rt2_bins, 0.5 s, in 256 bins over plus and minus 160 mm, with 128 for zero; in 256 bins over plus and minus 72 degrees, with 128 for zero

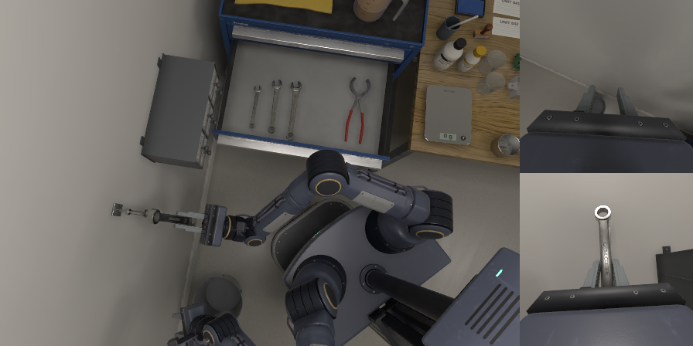R 442 358 366, 62 63 46, 71 -70 0, 23. L 216 538 281, 27 58 -77, 91 -42 1, 40. Camera 291 194 1352, 13 -8 -99, -58 -81 -1

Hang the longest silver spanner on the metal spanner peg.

0 128 127 128 128 128 128 255 129 128 129 128 128 128 162
